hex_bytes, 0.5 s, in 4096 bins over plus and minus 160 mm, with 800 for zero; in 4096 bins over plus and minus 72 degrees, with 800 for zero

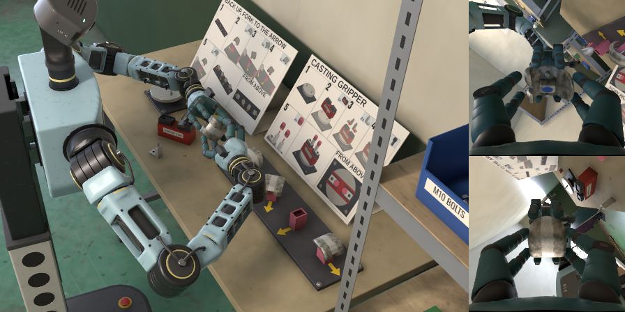R -16 1026 1295, -39 0 92, -60 76 -25, 49, tips 19 -32 130, 19 33 131, -19 35 131, -19 -33 131. L -25 1024 1316, 37 0 -93, 71 65 28, 75, tips 19 46 131, 19 -45 131, -19 -45 131, -19 45 131. Base. Camera 2116, 2 65 76, 100 -3 0

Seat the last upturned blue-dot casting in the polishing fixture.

8457DB6517998507BFB288008008008008008008008008008008008008087FC68C8008008003F68007F880F80080C80180080C801800800800800800800
